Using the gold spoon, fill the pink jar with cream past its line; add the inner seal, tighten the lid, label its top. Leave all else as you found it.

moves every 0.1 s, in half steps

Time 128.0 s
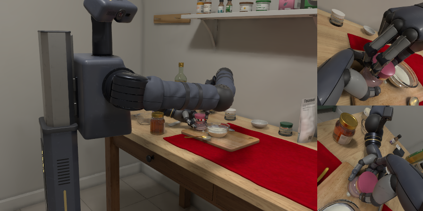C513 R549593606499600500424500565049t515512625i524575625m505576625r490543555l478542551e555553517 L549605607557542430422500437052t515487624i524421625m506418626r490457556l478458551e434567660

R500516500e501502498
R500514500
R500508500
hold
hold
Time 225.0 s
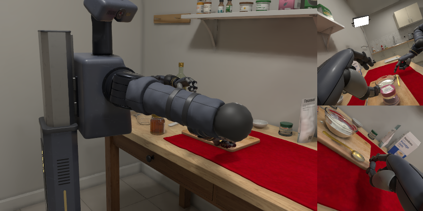C513 R566610536529593523573463558000t533578594i529610621m505540564r490538559l478538554e548551433 L537572627528559424449576540049t515485625i524421625m506421626r490460566l478461560e438568659

R493518501
R492516503
R491510507
R491504511
R491500516
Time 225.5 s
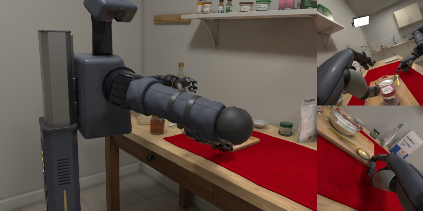C513 R564614537529593523573463558000t533578594i529610621m505540564r490538559l478538554e550553436 L537572626528559424449576541049t515485625i524421625m506421626r490460566l478461560e438568659

R492500514
R491500516
R491500516
R492500514
R492500514
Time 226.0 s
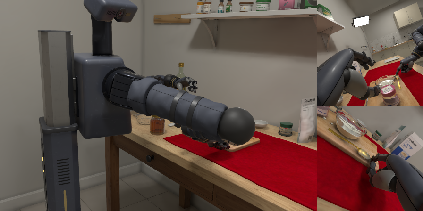C513 R562614541529593523573463558000t533578594i529610621m505540564r490538559l478538554e552555441 L537572627528559424449576541049t515485625i524421625m506421626r490460566l478461560e438568659

R491500516
R491500516e512500523
R492498514
R491498516
R491500516
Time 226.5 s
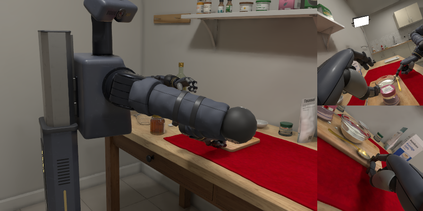C513 R559614545529593523573463558000t533578594i529610621m505540564r490538559l478538554e555556446 L537572627528559424449576540049t515485625i524421625m506421626r490460566l478461560e438569659

R492500514
R494500508
hold
hold
hold
